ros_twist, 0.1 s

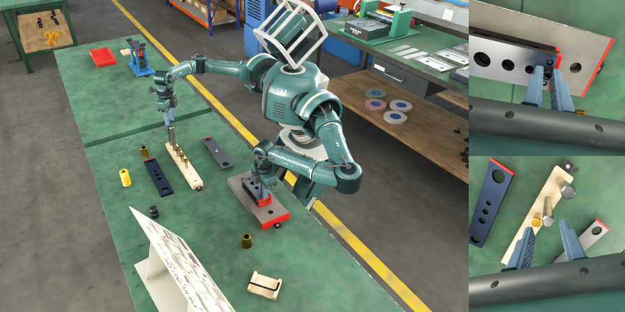R 494 -276 192, 0 0 -100, -70 -71 0, 36. L 314 255 85, -1 0 -100, -1 100 0, 12. Base. Camera 860 1150 1067, -34 -72 -61, -89 46 -4

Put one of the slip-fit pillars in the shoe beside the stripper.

right_twist: {linear: {x: 0.000, y: 0.000, z: 0.000}, angular: {x: 0.00, y: 0.00, z: 0.00}}
right_gripper: {position: 0.036}
left_twist: {linear: {x: -0.001, y: 0.000, z: -0.003}, angular: {x: -0.01, y: -0.01, z: -2.08}}
left_gripper: {position: 0.000}
cmd_vel: {linear: {x: 0.000, y: 0.000}, angular: {z: 0.00}}
